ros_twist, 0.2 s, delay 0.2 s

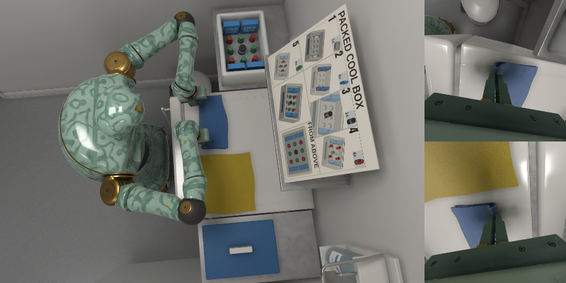R 439 -41 33, 24 1 -97, -97 -3 -24, 4. L 432 136 33, 22 1 -97, 97 3 22, 4. Base. Camera 470 -306 1277, 1 21 -98, 100 -5 0

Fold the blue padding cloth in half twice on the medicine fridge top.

right_twist: {linear: {x: -0.019, y: -0.004, z: -0.008}, angular: {x: 0.00, y: -0.04, z: -0.02}}
right_gripper: {position: 0.003}
left_twist: {linear: {x: -0.023, y: -0.003, z: -0.007}, angular: {x: 0.00, y: -0.02, z: 0.00}}
left_gripper: {position: 0.000}
cmd_vel: {linear: {x: 0.000, y: 0.000}, angular: {z: 0.00}}
